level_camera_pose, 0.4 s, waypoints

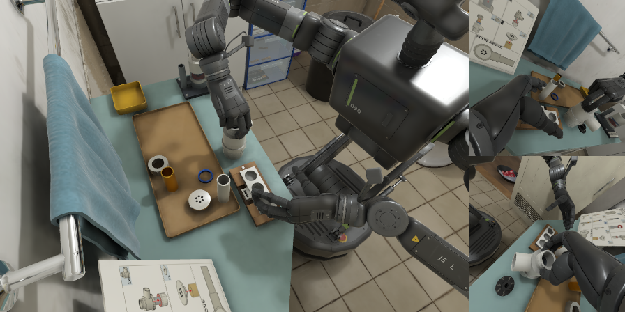R 21 512 450, 2 100 0, 53 -1 -85, 33, tips 10 23 124, 25 69 125, 6 71 125, -10 43 56, -22 41 51. L 117 517 287, -52 34 78, 83 0 55, 96, tips 15 12 123, 21 -106 124, 4 -106 125, -13 -107 122, -28 -104 102. Base. Camera 1392, 3 82 57, 100 -4 0
R505628363502600500553499415033t500500500i500500500m500500500r500500500l500500500 L529629322448534578583500555096t500500500i500500500m500500500r500500500l500500500 B500500500

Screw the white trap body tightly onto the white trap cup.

R506631363502600500525500403018t507538485i496480494m499480493l501500500
